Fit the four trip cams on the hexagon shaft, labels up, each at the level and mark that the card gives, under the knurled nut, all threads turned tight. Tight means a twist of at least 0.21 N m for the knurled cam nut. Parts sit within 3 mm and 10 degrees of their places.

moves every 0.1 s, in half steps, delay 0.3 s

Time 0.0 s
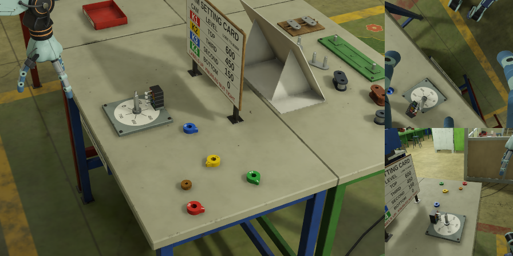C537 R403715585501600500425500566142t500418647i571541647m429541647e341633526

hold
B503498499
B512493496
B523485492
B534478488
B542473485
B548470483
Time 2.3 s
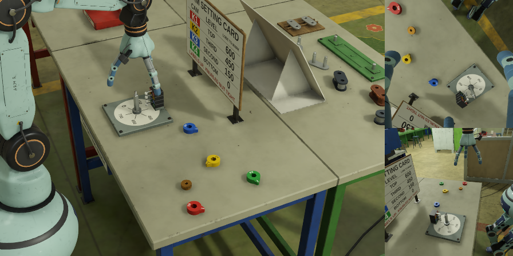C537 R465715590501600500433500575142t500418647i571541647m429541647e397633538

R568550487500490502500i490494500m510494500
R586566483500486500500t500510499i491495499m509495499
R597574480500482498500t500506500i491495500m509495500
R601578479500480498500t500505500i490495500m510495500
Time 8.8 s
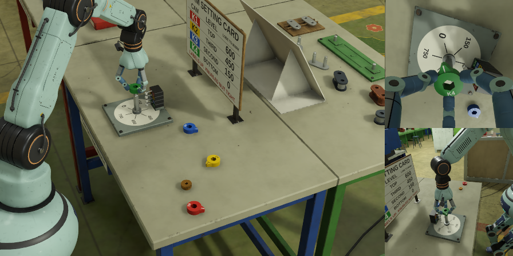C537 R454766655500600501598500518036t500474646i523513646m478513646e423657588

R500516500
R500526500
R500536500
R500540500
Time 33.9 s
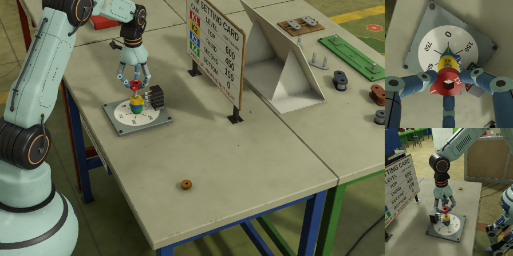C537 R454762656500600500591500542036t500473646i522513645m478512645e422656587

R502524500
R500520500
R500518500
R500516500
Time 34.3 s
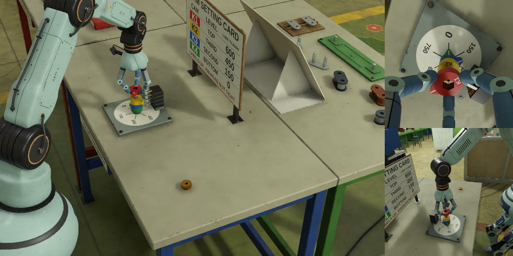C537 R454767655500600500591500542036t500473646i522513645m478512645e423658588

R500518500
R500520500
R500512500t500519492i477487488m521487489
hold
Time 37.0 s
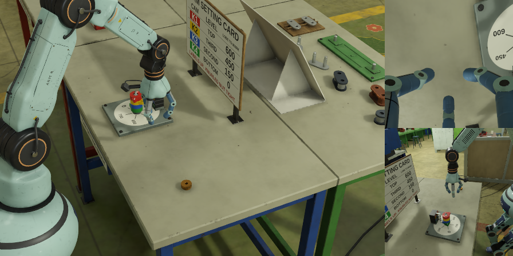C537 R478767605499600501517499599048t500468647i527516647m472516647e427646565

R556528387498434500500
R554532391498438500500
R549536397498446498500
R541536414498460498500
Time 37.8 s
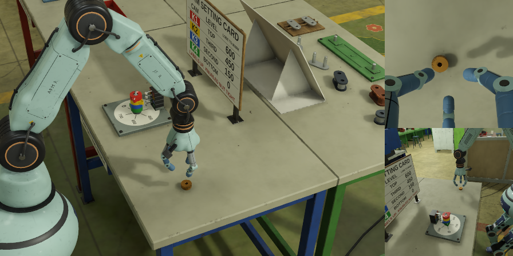C537 R497779564499600500444499583048t500468646i527516647m472516647e442650552

hold
hold
R500510500500500498500
R500522500
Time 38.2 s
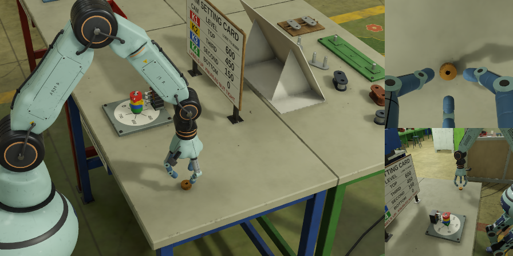C537 R498781563500600500442500582048t500468647i527516647m472516647e443651552

R500530500
R500534498t500506500i495497500m506497500
R500530498t500512500i489494500m511494500
R500522500t500512500i490494500
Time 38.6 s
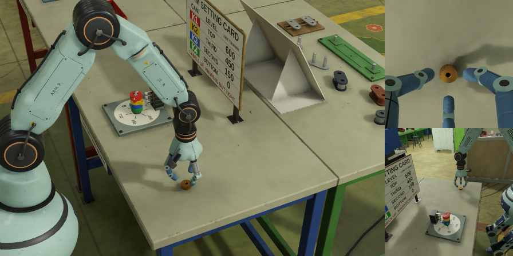C537 R498786563500600500442500582048t500468646i527516647m472516647e446653553

R500512502t500503499i495497498m505497498
Rt500510496i486492493m514492493
Rt500518491i478487487m522487487
Rt500521490i475486485m525486485
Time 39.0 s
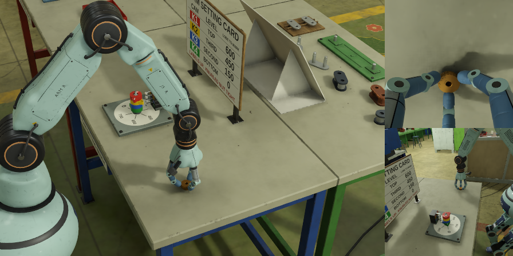C537 R498790562500600500442500582028t500478647i519511647m481511647e449656554

R500496500t500521489i475485484m526486484
R498476502500496500500m525486484
R495454510500492500500t500520490i476486485m524486485
R482436536502480500500
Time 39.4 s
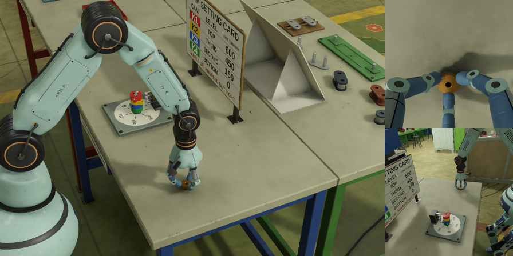C537 R498790563500600500442500582025t500479646i517510646m482510646e449656554

R467426567500466502500
R456434590500450502500
R448448605500436500500
R446460613500430500500
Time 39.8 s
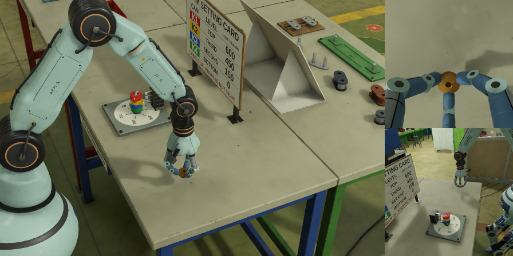C537 R493775573500600500427500568025t500479646i518510646m482510646e439649554

R443466615502428502500
R443470615502426502500
R445470617502426502500
R443474619502426502500
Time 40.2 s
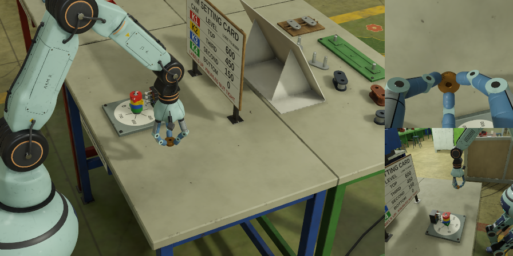C537 R482767595500600500404500528025t500479646i518510646m482510646e428645560

R443480617502428502500
R443486619502426500500
R443492621502428500500
R443496619502436502500
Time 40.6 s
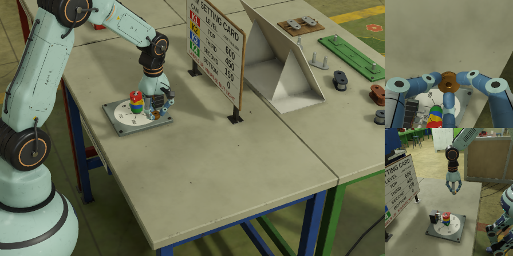C537 R470761621500600499404500473025t500479646i518510646m482510646e424646568

R446500611502448502500
R456504588502462500500
R471504559502478500500
R487502529502490502500m523485485
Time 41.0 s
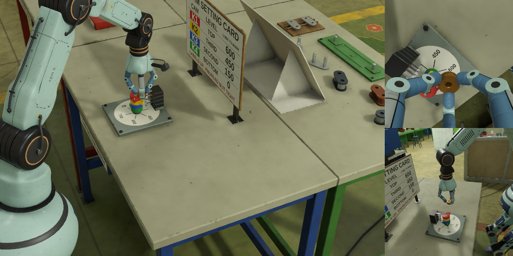C537 R458760646500600499428499431025t500479646i518510646m482510646e422652581

hold
R500500500502500500500
hold
hold
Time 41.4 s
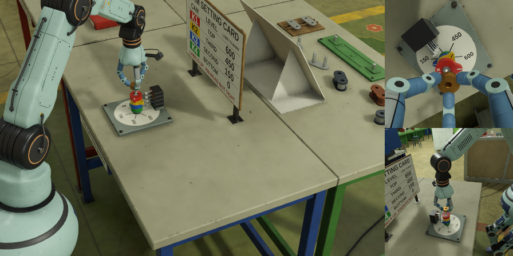C537 R454761654500600499435499424025t500479646i517510646m482510646e421655586

R502506504
R501512508502500500500
R501514506
R500514500
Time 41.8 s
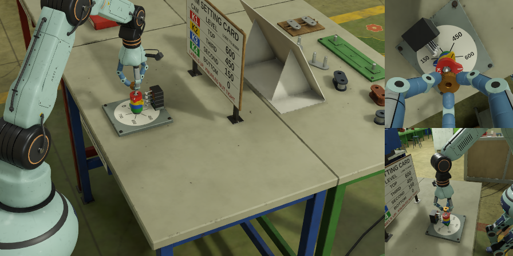C537 R454761655500600500435500424025t500479646i517510645m482510646e422655586

R500514498
R500512500500500498500
R500510500
R500510500
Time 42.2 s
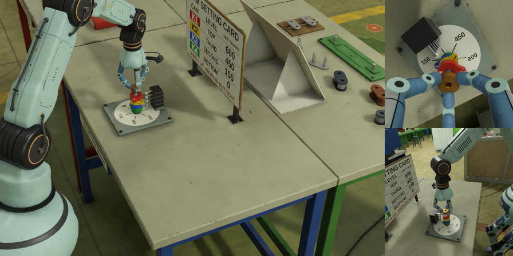C537 R454764655500600501435500424025t500479646i517510645m482510646e422657587

R500506500
hold
hold
hold
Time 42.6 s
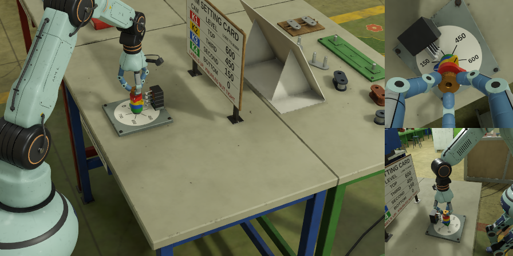C537 R454766655500600501435501424025t500480646i517510646m482510646e422657588

hold
R500502500500550500500t500521489m524484484
R500502500500598500500
R500502500500614500500
R500502500498616500500
R500502500498616500500
R500502500500616500500
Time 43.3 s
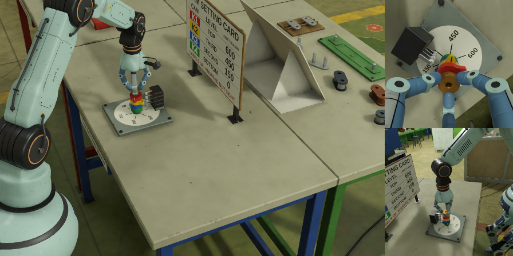C537 R454766655501600501404501472025t500480646i518510645m482510646e422657588

R500502500500616500500
R500502500500616500500
R500502500500614500500
R500502500500616500500
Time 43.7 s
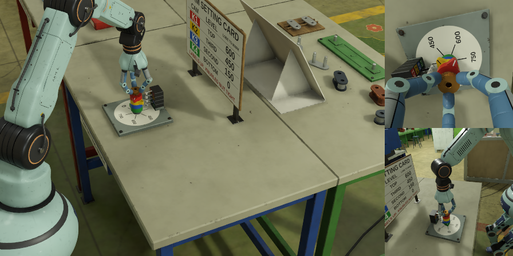C537 R454766655501600500412501548025t500480645i517510645m482510646e422658588

R500502500500618500500
R500502500500616502500
R500502500500616502500
R500502500498616500500
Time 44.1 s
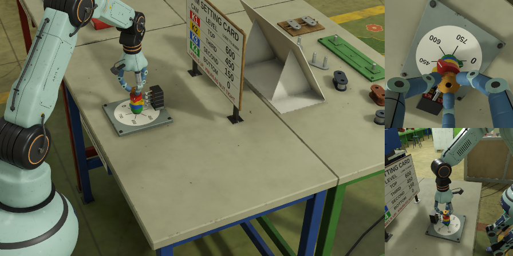C537 R454767655501600500481500598025t500480645i517510645m482510646e422658588

R500502500498616500500
R500502500500618500500
R500502500500616500500
R500502500500614500500
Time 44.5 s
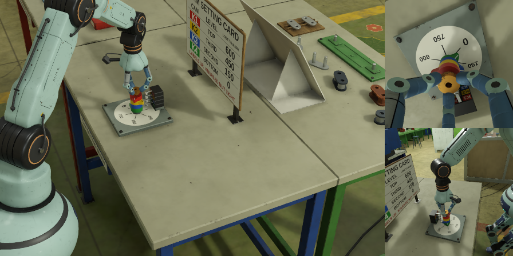C537 R454767655500600499564501577025t500480645i517510645m482510645e423658589

R500502500500616500500
R498502500500616500500
R498502500498616500500
R500502500498616500500
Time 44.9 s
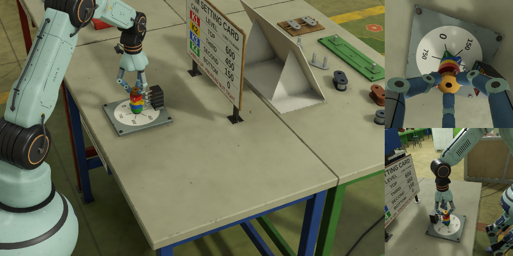C537 R454767655499600500599501488025t500480645i517510645m482510645e423658588

R500502500500616500500
R498502500500616500500t500516492i481488489m519487489
R500502500498616500500t500506498i493496497m507495497
R500502500498602500500t500499500i501501500m499500500
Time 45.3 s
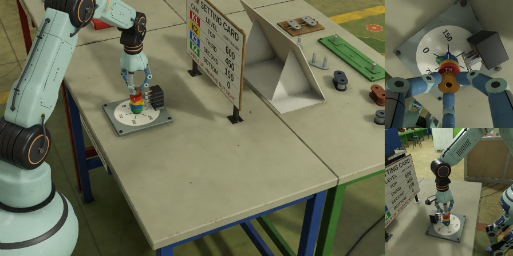C537 R454767655500600500562500422025t500480645i517510645m482510646e423658588

R500502502500516500500t500497500i502502500m497501500
R500502500500430500500t500495500i504503500m496502500
R500502500500390500500t500494500i506503500m494504500
R500500500502384500500t500495500
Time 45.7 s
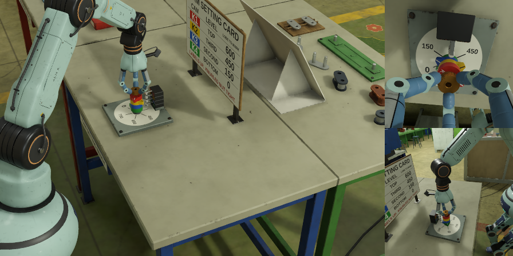C537 R454767655500600500494500400028t500478646i519511646m481511646e423658588

R500500500502384500500t500497501i503502501
R500500500500382500500m499501501
R500500500500384500500
R500500500500384500500
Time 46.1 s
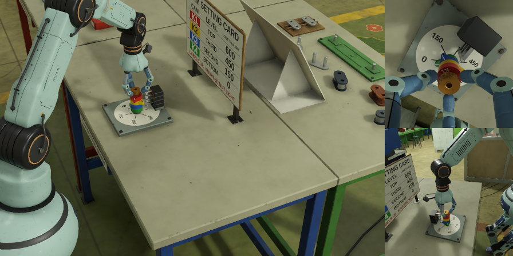C537 R454767655500600500575500434041t500471646i525514646m475514646e423658588

R500500500500384502500
R500500500500382502500
R500500500502384500500
R500500502502384500500
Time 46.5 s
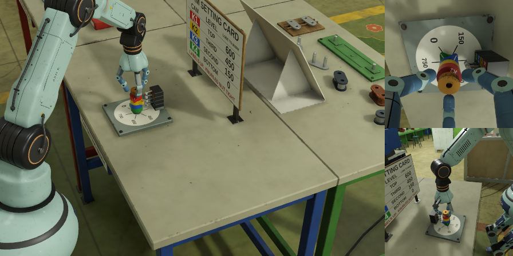C537 R454767655500600499598500518042t500471647i525515647m475515647e423658589

R500500500500384500500
R500500500500384500500
R500500500500384500500
R500500500500384500500
